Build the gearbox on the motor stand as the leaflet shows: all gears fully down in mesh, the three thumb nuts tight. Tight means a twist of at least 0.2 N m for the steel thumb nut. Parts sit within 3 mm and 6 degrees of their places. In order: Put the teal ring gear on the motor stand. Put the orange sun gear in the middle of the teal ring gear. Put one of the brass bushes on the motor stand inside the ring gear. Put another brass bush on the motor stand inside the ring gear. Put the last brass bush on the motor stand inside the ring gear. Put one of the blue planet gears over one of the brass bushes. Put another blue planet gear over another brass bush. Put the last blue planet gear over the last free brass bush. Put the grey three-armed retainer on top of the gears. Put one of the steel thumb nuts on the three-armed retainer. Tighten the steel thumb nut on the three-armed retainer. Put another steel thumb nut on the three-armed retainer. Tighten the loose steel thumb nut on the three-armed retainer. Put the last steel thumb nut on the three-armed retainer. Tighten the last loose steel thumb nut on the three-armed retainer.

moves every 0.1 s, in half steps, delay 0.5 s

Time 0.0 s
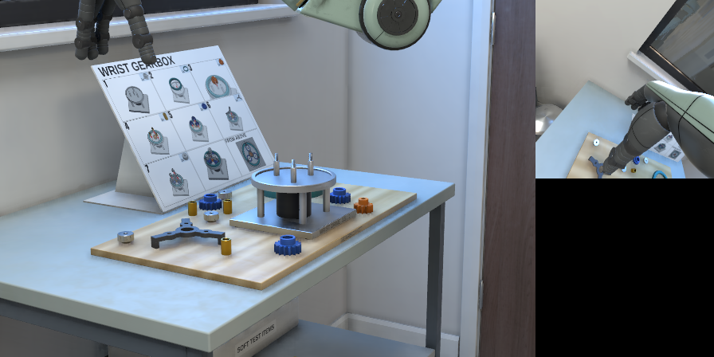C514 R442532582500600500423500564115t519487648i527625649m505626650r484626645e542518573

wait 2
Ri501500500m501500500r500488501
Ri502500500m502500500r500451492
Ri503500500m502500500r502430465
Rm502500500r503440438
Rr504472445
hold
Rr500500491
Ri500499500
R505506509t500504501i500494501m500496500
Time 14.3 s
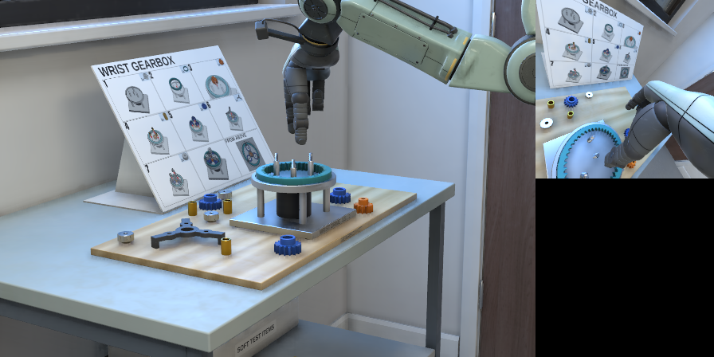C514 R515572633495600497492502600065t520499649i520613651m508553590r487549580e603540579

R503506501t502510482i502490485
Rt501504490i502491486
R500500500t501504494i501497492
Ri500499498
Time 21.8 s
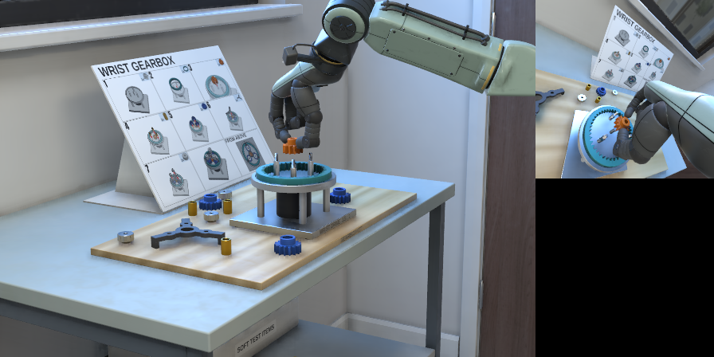C514 R510576619498600503452496588014t522532629i524578631m508553580r487550570e612540578

R500508500503500501500
R500516500
R500522500
R500524500
R500526500
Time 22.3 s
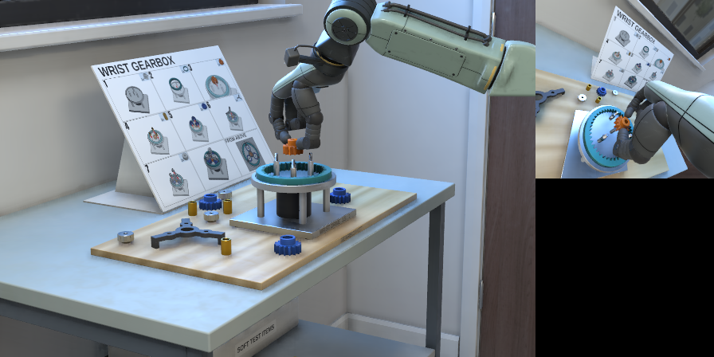C514 R510577619498600504451496587014t522532629i524578631m508553581r487551571e613540577

R500526500
R500524500
R500518500
R500510500
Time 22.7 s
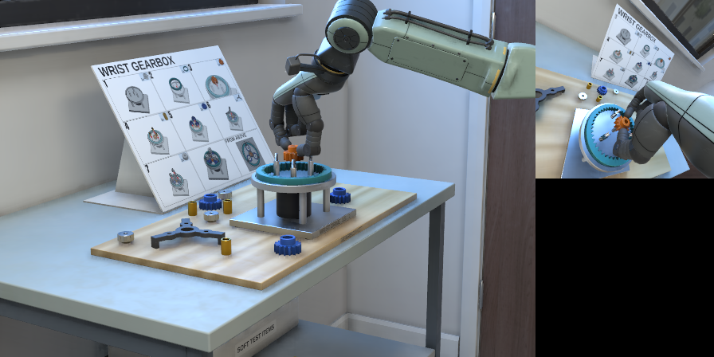C514 R510581619497600505451494587014t522532629i524578631m508553581r487551571e614540577

R500504500
hold
hold
Rt500501500i500497499r500500501
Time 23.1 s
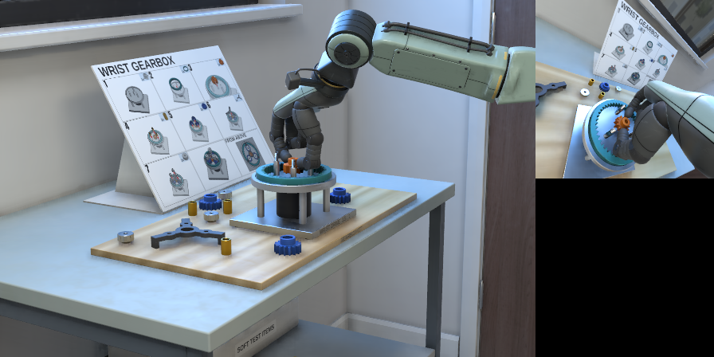C514 R510586619497600505451494587015t522532628i524578631m508553581r487551571e614540577

Ri500499500
Rt500499500i500501500r500500499
Rr500500499
Rt500498500i500502500
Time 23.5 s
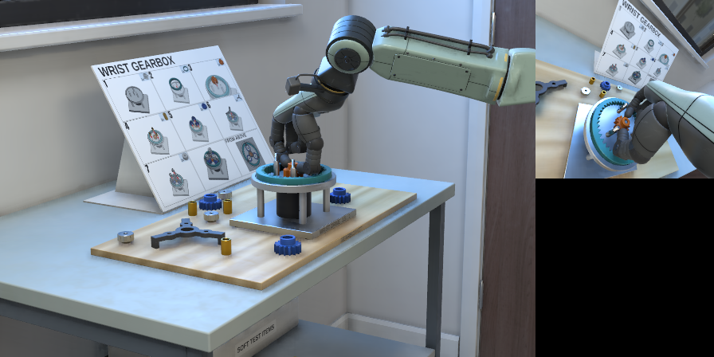C514 R510587619497600505451494587015t522532628i524578631m508553581r487551571e615540577

Rt500496500i499506500m500500504r500499504
Rm500500506r500499506
Rt500498500i499504499m500500507r500499506
R500496500t501502500i500498499m500500506r500499506
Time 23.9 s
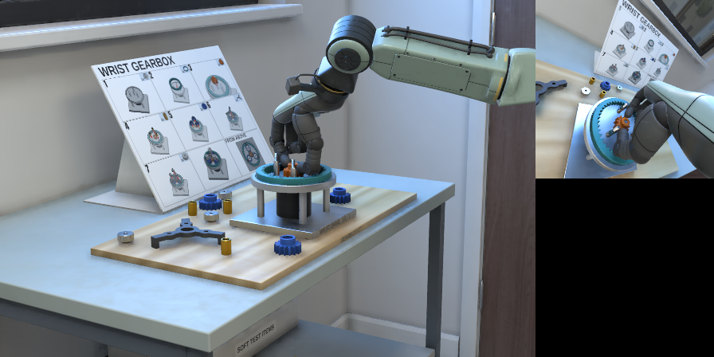C514 R510587619497600505451494587015t522531629i524579631m508553581r487551570e615540577

R500478500t501502500m500500503
R499458498t501505499i501494499m500500499r500499500
R492446490500496500500t500502500i500499500m500500501r500500501
R483448474500494500500t500503499i500498499m500500499r500500499
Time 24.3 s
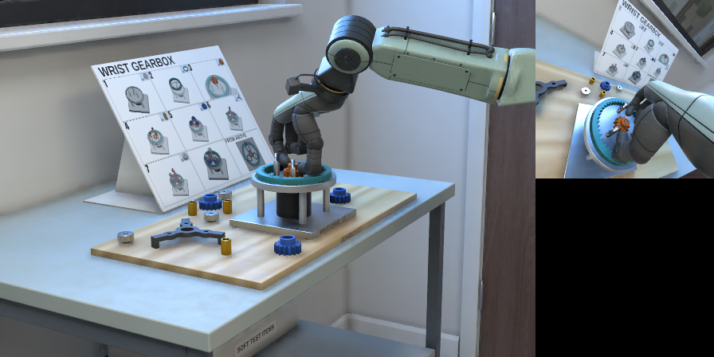C514 R510587619497600505451494587022t522527629i523584631m508552586r487549576e615540577

R465482447500488500500t500500501i500502501m500500501r500500501
R449522425499482498500
R440548413499480498500
R437558410498478501500
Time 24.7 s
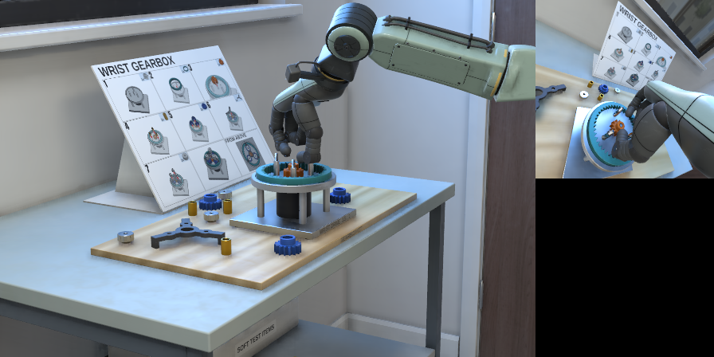C514 R509579618497600505450494587016t523531628i523580630m508552588r487548579e613540577

R437560410498478501500
R440558413499478503500
R448550423499482503500
R459542438498486501500
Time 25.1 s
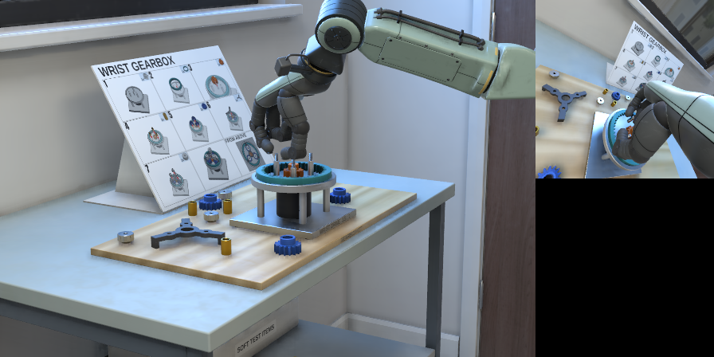C514 R499581603497600505441494580016t523531629i523582631m508552589r487548580e607540579

R472528457
R483516476498496501500
R492506490
hold
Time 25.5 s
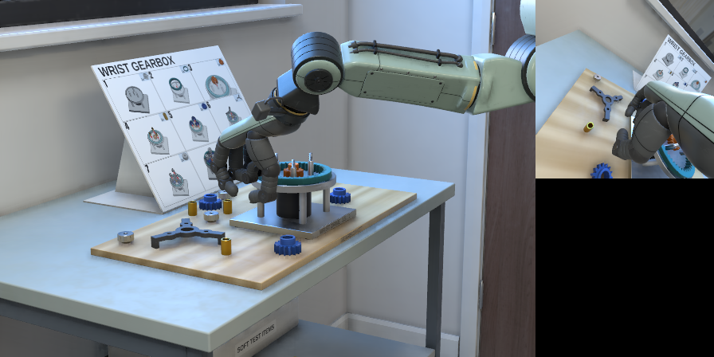C514 R486594585496600505429494570016t523531629i523582631m508552589r487548580e598540578

R500500500499500503500
hold
hold
R500500500
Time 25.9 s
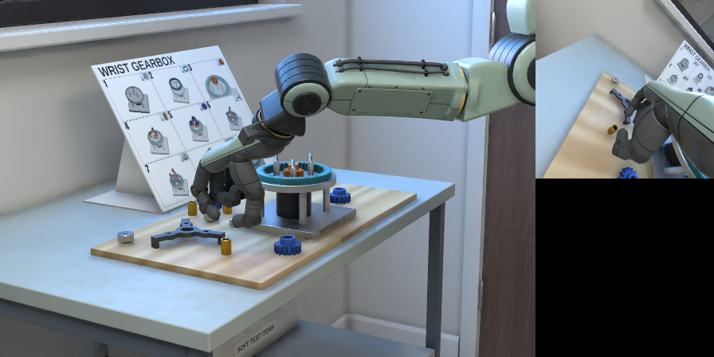C514 R482598578496600504426494567016t523531629i523582631m508552589r487548580e594540576

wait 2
R498506501
R497514499
R497524499
R497530499
R500528500
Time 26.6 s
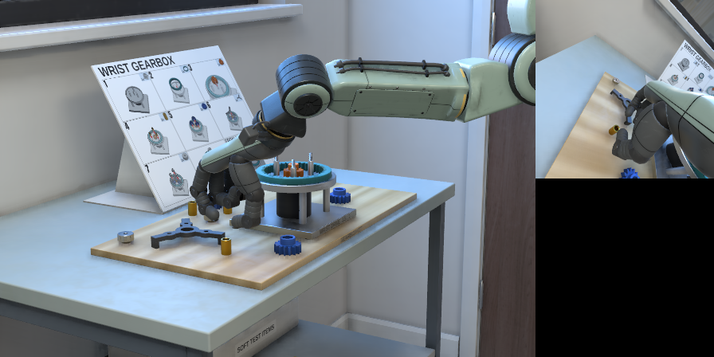C514 R482598578495600504426494567016t523531629i523582631m508552589r487548580e594540576

R502524499500500500500
R503518501
R500508500
R500504500
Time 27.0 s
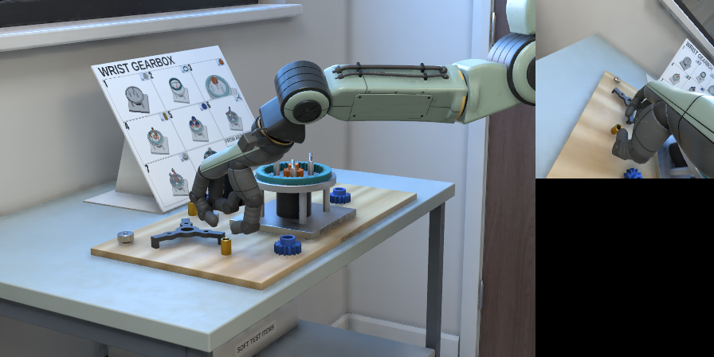C514 R482602578495600504426494567016t523531629i523582631m508552589r487548580e593540576

hold
hold
hold
Rt500504500i500496500
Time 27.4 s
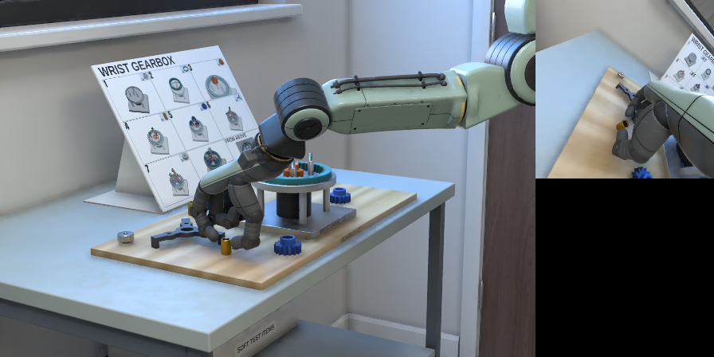C514 R482607578496600504426494567016t523531629i523582631m508552589r487548580e593540576

Rt499506500i500495500
Ri500495500
Ri501495500
Ri501495500
Ri501495500
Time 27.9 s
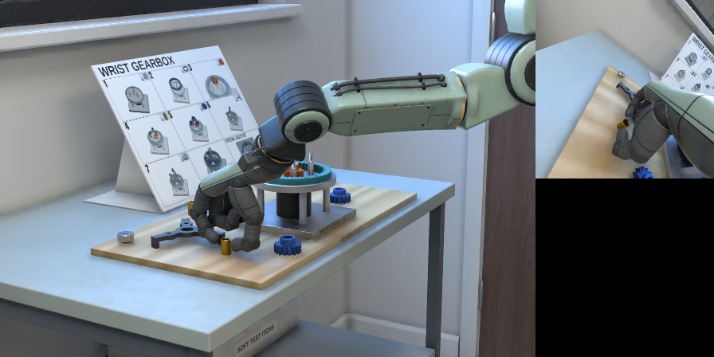C514 R482607578495600504426494567015t523532629i523581631m508552589r487548580e593540576

Rt500502500i500495500
Rt500503500i500495500
Ri500495500
Rt501500499i501498499
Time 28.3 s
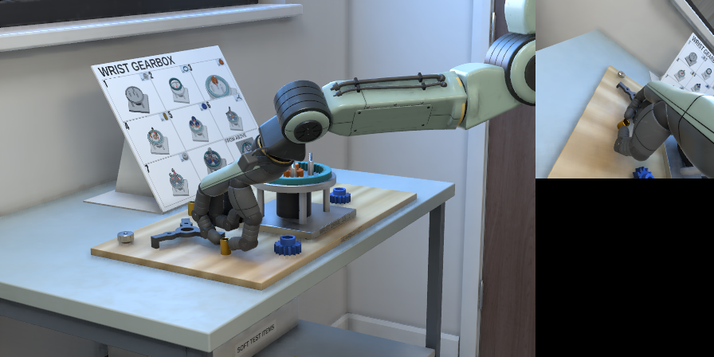C514 R482607578495600504426494567007t522537629i524574631m508552589r487548580e593540576

Rt501502497i501497497m500500498r500500498
Rt501505496i501495496m500500496r500500496
R500498500
R500490500t501506498i501495498m500500496r500500496
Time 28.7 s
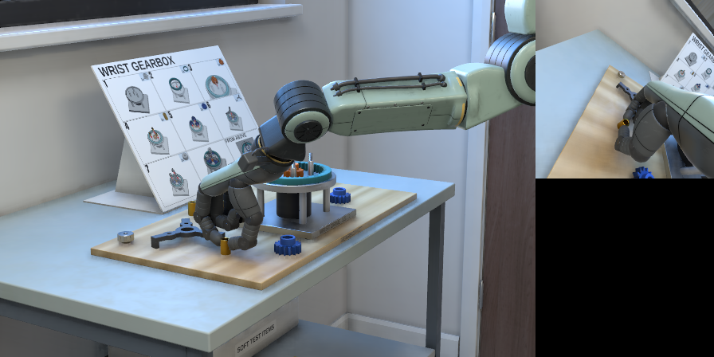C514 R482607578495600504426494567003t522539630i524570632m508552589r487548580e593540576

R500478500m500500496r500500497
R501456504500502500500m500500496r500500497
R505436509500506500500m500500496r500501497
R519424525499516498500
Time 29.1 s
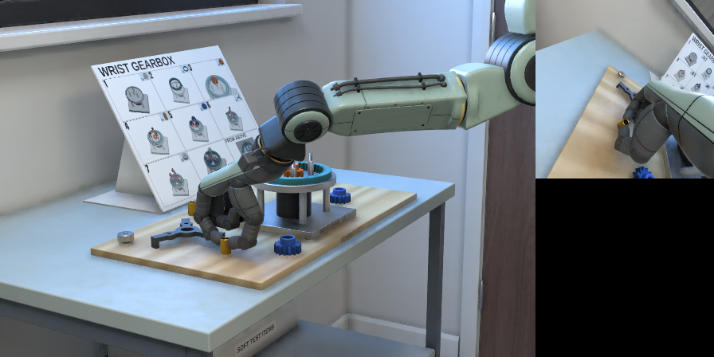C514 R482607578495600504426494567003t522539628i525569630m508552586r487548576e593540576

R535422545501524497500m500500496r500501497
R549432563502526499500
R560448577502528499500m500501497r500501497
R565454583499530498500
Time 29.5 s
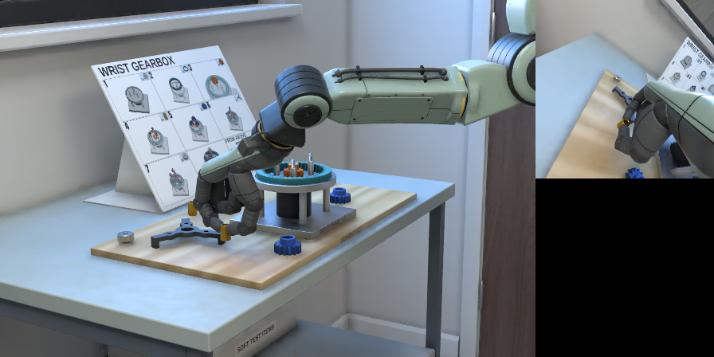C514 R482598579495600504428494569002t522539628i525569630m508552581r487549572e594540576

R567456585499530498500
R565458585501528497500m500501499r500502499
R565460583504528499500
R563464580504528499500
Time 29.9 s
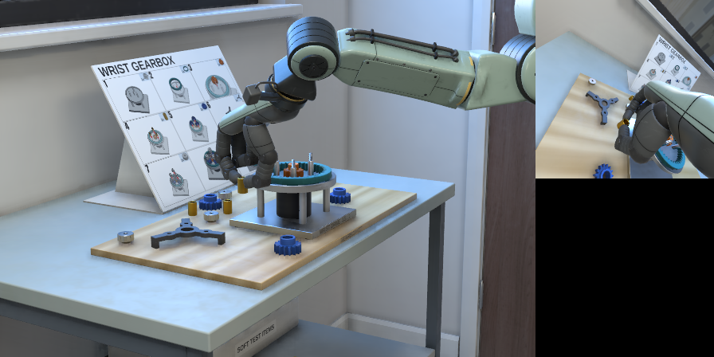C514 R492583591496600505442494581003t522539628i525569630m508553577r487550569e600540578

R557476573501526497500
R545504556501520497500
R530526538502514499500
R515530520502508499500
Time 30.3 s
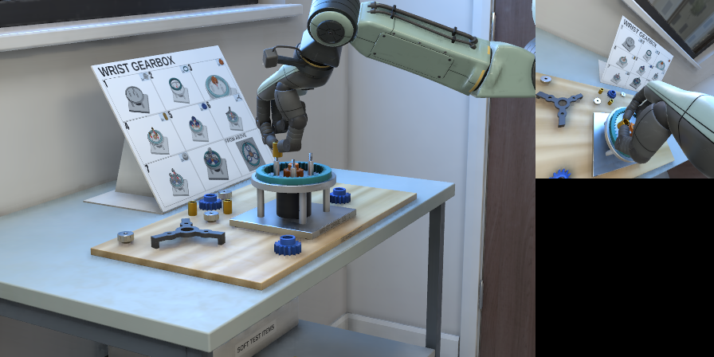C514 R507573610497600505461494592003t522539628i525569630m508554576r487552567e607540579

R505524507
R501514502
hold
R500500500502502499500
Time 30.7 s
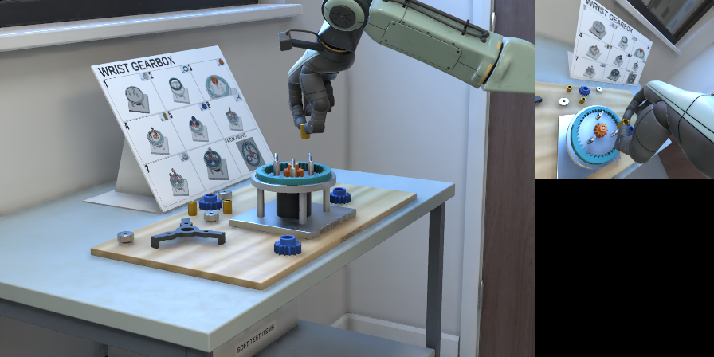C514 R516573622498600505475494597003t522539628i525569630m508554575r487552567e611540578

hold
R500500500500500500500
R500500500
hold
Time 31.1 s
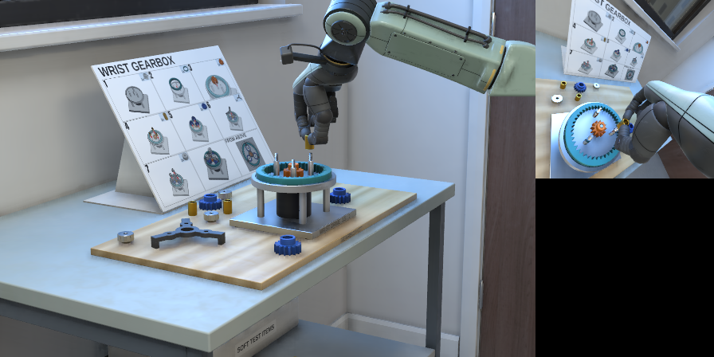C514 R517576623498600506476494597003t522539628i525569630m508554575r487552567e612540578

hold
R502500499500502500500
R503502497499506503500
R503506497
R502510499500502500500
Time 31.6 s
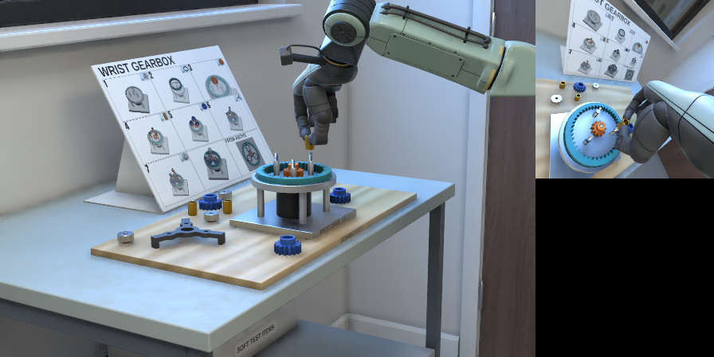C514 R517576623499600506477494597003t522539628i525569630m508554575r487552567e612540578

R500516500
R500522500
R500526500
R500528500
R500528500
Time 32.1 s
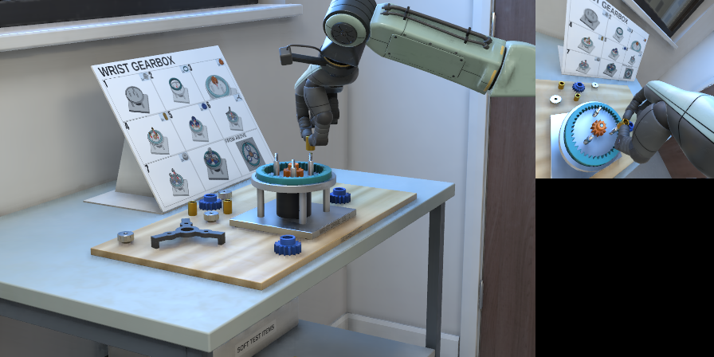C514 R518577623498600506479494598003t522539628i525569630m508554575r487552567e613540578

R500524500
R500518500
R499510498
hold
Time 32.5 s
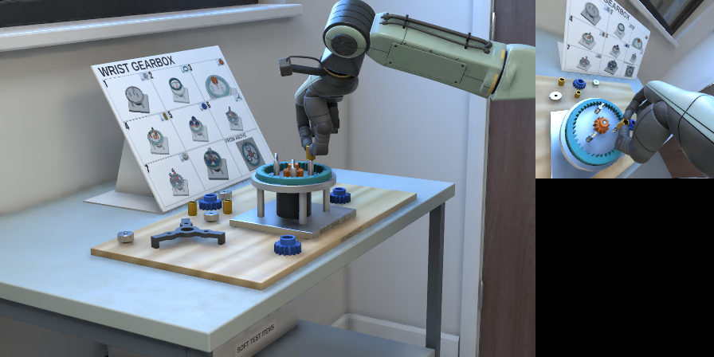C514 R518582623498600506480494598003t522539628i525569630m508554575r487552567e613540577

hold
Rt500503499
Rt500501500i500498500
Rt500499500i500501500
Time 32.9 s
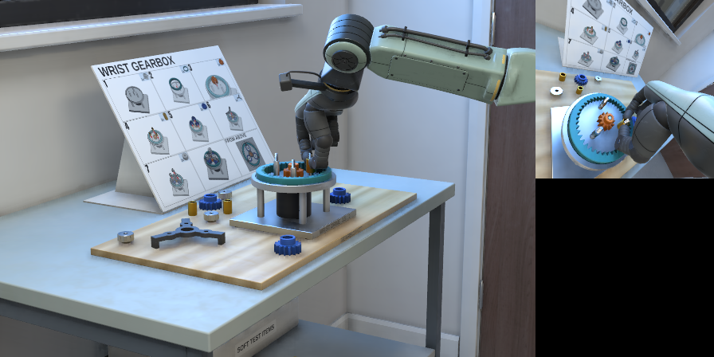C514 R517587623498600506480494598003t522539628i525569630m508554575r487552567e614540577

hold
Rt500499499i500501499
Rt500499500
Rt501497500i500503500
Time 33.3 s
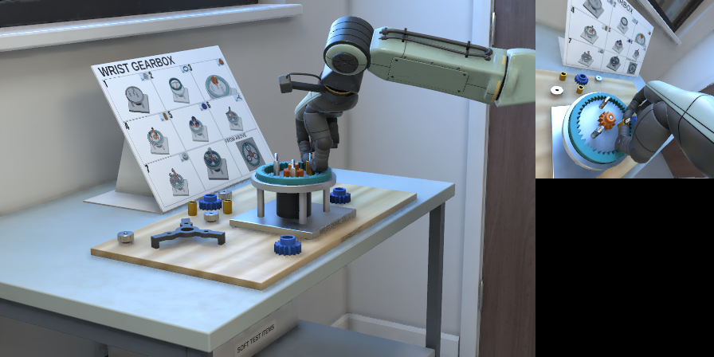C514 R517587623498600506480494598004t522539628i525569631m508554575r487552567e614540577

Rt500496500i499504500
Rt500498500i500504500
R500496500i500504500m500499505r500498504
R501480502t500501501i500502500m500499507r500498506
R498462501i499501500m500500507r500499506
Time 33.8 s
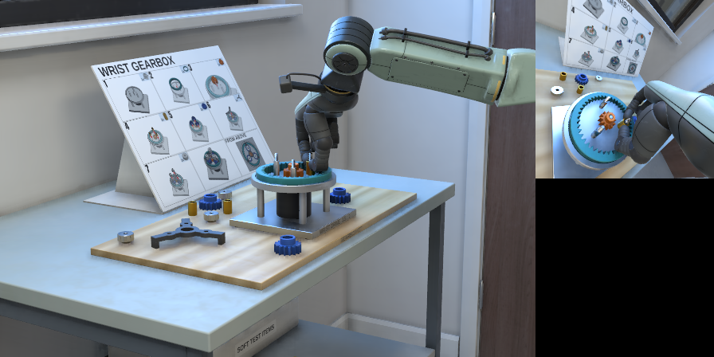C514 R517587623498600506480494598006t522537628i525571630m508554575r487552567e614540577

R490442501m500500507r500499507
R478430503500502500500m500500506r500499506
R452454508m500499505r500498505
R424492513499502498500m500500502
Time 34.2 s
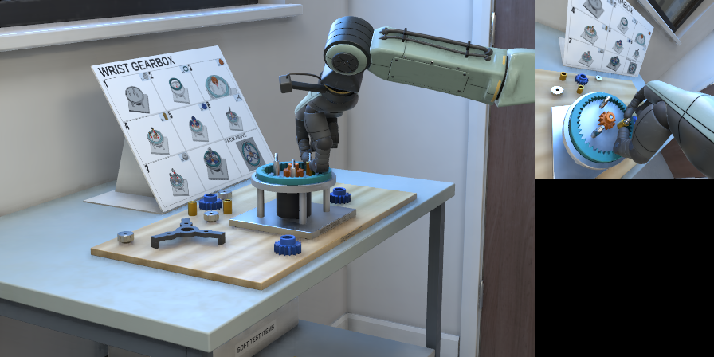C514 R518586623498600506480494598011t522535628i524576630m508553578r487551569e614540577

R405524518499504498500m500500502
R395540519500504500500
R396546519500504500500
R398546518501504502500
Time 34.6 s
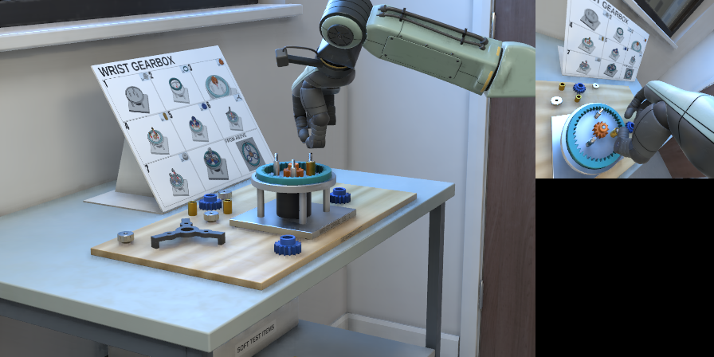C514 R514574623497600506481494598010t522535629i524577630m508553587r487549578e606540579

R406542516501504502500
R413542513
R426544513501502502500
R442548509
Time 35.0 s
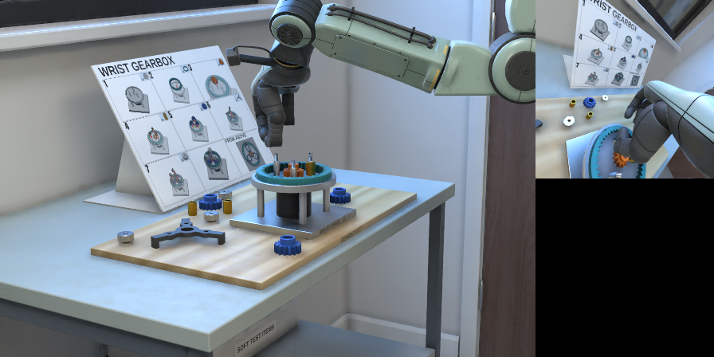C514 R493580627499600506483494598010t522535629i524577630m508553589r487548579e584538582

R462542507501502502500
R482532504
R494518500
R500508500
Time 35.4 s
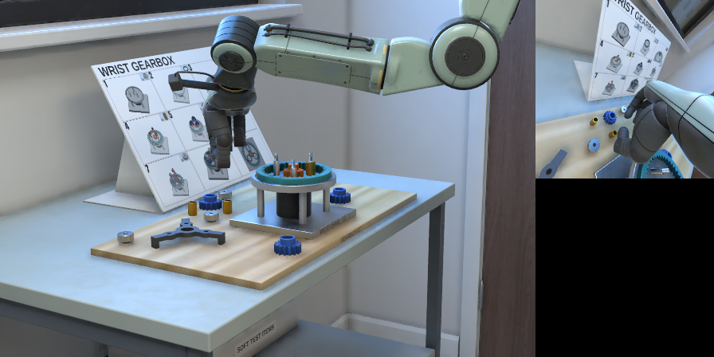C514 R473589631500600506486494599010t522535629i523577630m508553589r487548579e565532585

R500502500
hold
hold
hold
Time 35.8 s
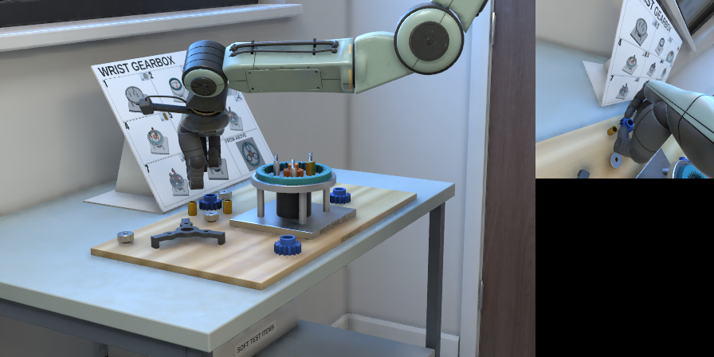C514 R466598632500600506487494599010t522535629i523577630m508553589r487548579e558529586

R500506500t500497500i499504500
R500514500t500496500i499505500
R500522500
R500528500
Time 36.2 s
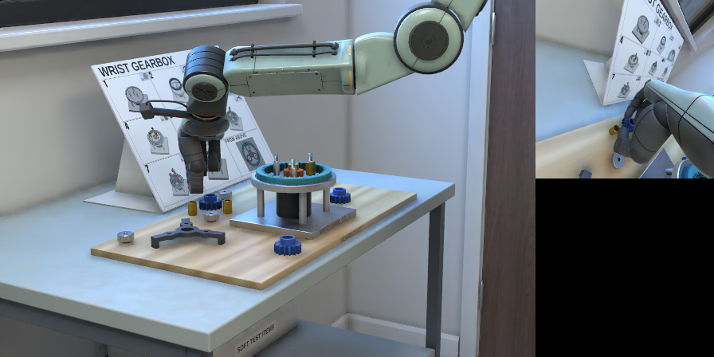C514 R466598632499600506487494599010t522535629i523577630m508553589r487548579e558529586

R498528501501500502500
R500524500
R500516500
R500510500
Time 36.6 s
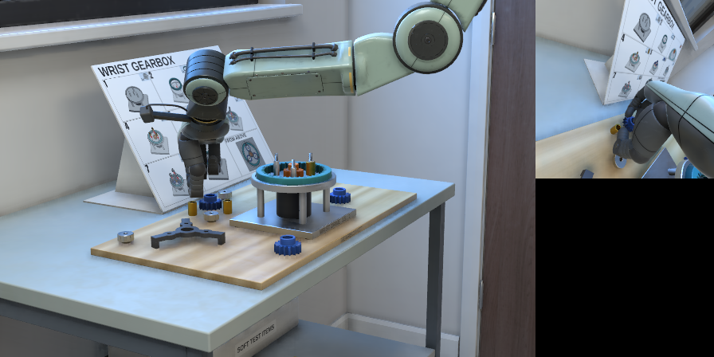C514 R466601632500600506487494599016t522532629i523581630m508553590r487548579e558528586

hold
hold
hold
Rt500503500i500497500
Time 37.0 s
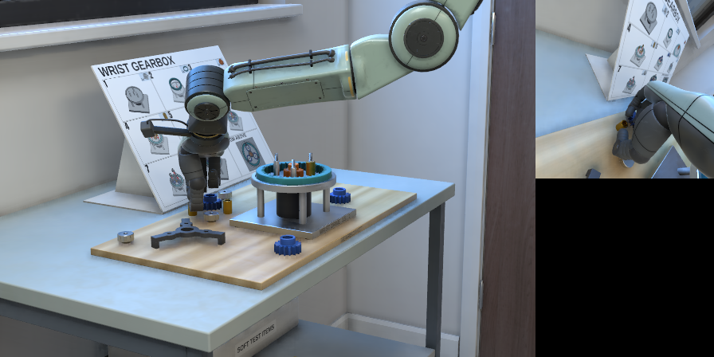C514 R466606632499600506487494599017t522531629i523582630m508553590r487548579e556528586

Rt500505500i501495500
hold
Ri501495500
Ri500495500
Rt500501500i500495500
Rt500502500i500495500
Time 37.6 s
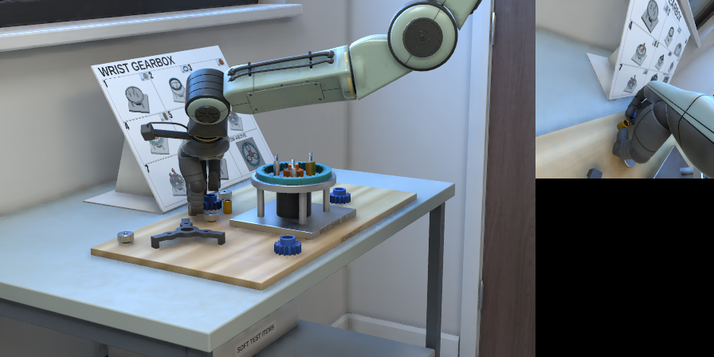C514 R466607632499600506487494599013t522534629i523579631m508553590r487548579e556528586

Rt500503500i501495500
Rt500503500i501495500
Rt500499499i500499499
Rt500501498i500498498m500500499r500500499
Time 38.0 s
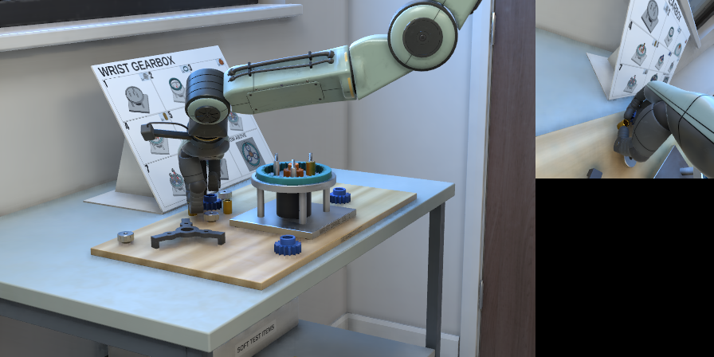C514 R466607632499600506487494599007t522537629i524573631m508553590r487548579e556528586

Rt501504497i501496497m500499496r500500496
Rt501506498
R500490500t501506498i501495498m500500496r500500496
R504478499m500500496r500500497
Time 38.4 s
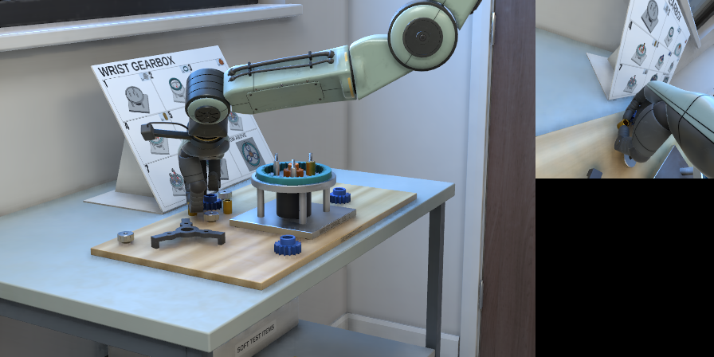C514 R466607632499600506487494599004t522538629i524569631m508553590r487548579e556528586

R516462497500504500500m500500496r500500497
R533448493500508500500m500500496r500501497
R552438486500514500500m500500496r500501497
R570434482499520498500
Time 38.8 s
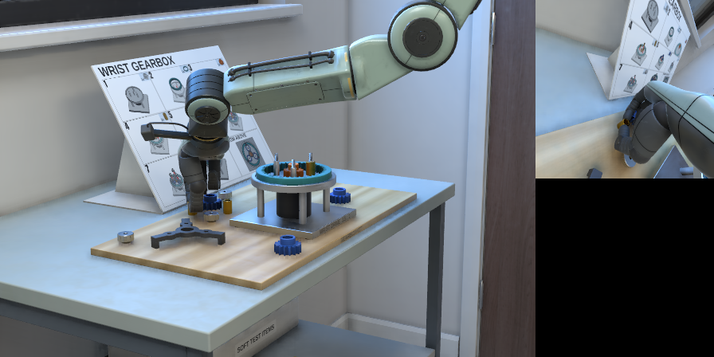C514 R466606632499600506487494599003t523539628i525569630m508552585r487548575e557528586

R580432481499524498500i501494498m500500497r500501497
R585430481499526498500
R584434479501526497500m500501498r500501498
R578440481501524497500
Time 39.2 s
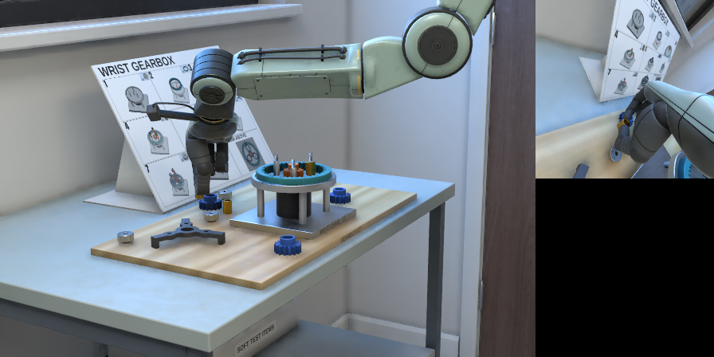C514 R472595630498600506493494600002t523539628i525569630m508552580r487549571e565532584

R566458483499518498500m500501498r499502499
R555478487499514496500
R535500492499510496500
R514512497
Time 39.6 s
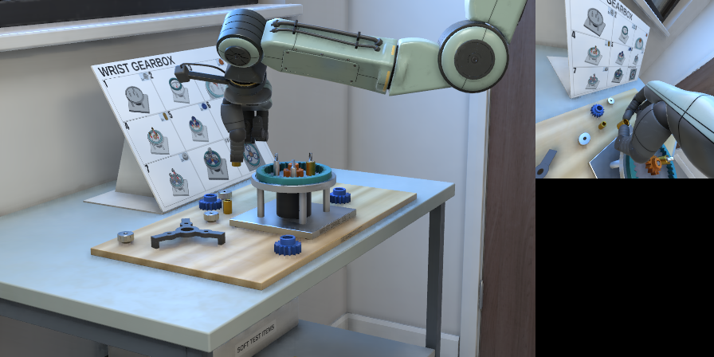C514 R491580626499600507511493599003t523539628i525568631m508553577r487550568e577536582

R504514499
hold
hold
hold
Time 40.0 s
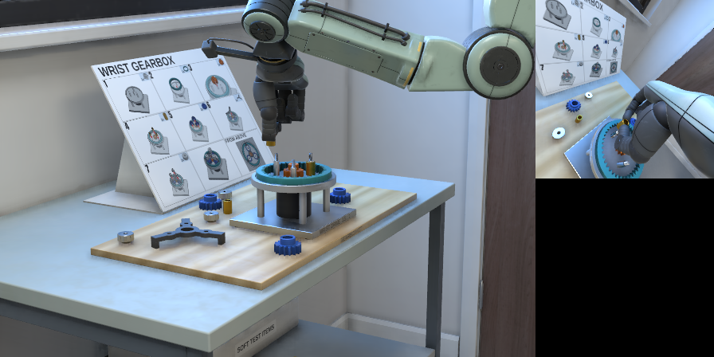C514 R502575623500600506522494597003t523539628i525568631m508554575r486552567e583538581

hold
R501500502
R503502501
R503506501
